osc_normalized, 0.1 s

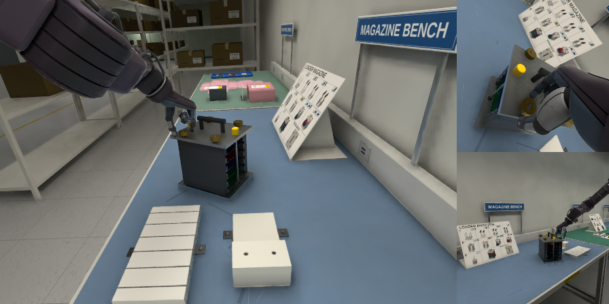R 503 -87 181, 0 0 -100, 99 -11 0, 22, tips 12 15 104, 13 63 105, 6 37 58, -8 35 50, -19 34 46. Base. Camera 149 -640 415, 61 66 -43, 71 -70 -6

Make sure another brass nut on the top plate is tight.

[0.003, 0.000, 0.017, 0.000, 0.000, 0.000, 0.47, 0.000, 0.000, 0.000, 0.000, 0.000, 0.000, 0.000, -0.001, 0.006, 0.000, 0.001, 0.008, 0.000, 0.000, 0.000, 0.000, 0.000, 0.000]
